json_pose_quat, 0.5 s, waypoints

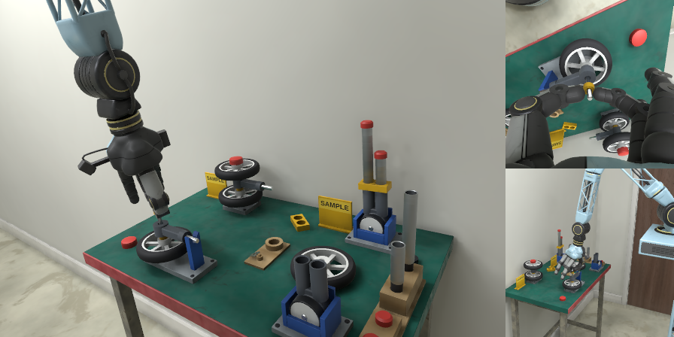R 564 188 122, 17 2 -99, 42 90 9, 11, tips 0 -19 158, 30 95 176, 0 15 160, -30 95 176. Camera 163 -387 420, 74 58 -33, 59 -80 -11
{"arm": {"position": [0.564, 0.188, 0.122], "rotation": [0.080, 0.217, 0.973, 0.028], "gripper": 0.011, "thumb": [0.000, -0.019, 0.158], "index": [0.030, 0.095, 0.176], "middle": [0.000, 0.015, 0.160], "ring": [-0.030, 0.095, 0.176]}}

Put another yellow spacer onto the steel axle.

{"arm": {"position": [0.564, 0.188, 0.098], "rotation": [0.082, 0.216, 0.973, 0.028], "gripper": 0.010, "thumb": [0.000, -0.020, 0.158], "index": [0.030, 0.095, 0.177], "middle": [0.000, 0.016, 0.160]}}
